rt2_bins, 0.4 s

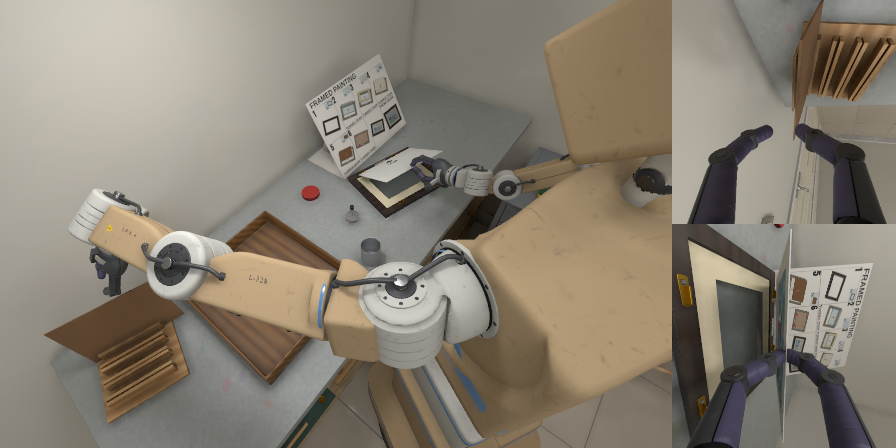R 590 -103 122, 89 28 -37, 36 8 93, 0, tips 0 -4 145, 0 6 146. L 438 781 253, 11 60 -79, -95 -18 -27, 25, tips 0 21 146, 0 -20 147. Base. Camera -98 384 872, 60 -17 -78, -36 -93 -7

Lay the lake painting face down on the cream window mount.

0 130 132 113 126 130 128 255 128 128 128 128 128 128 128 128 128 128 128 128 205 128 128 128 128 128 128 128 128 128
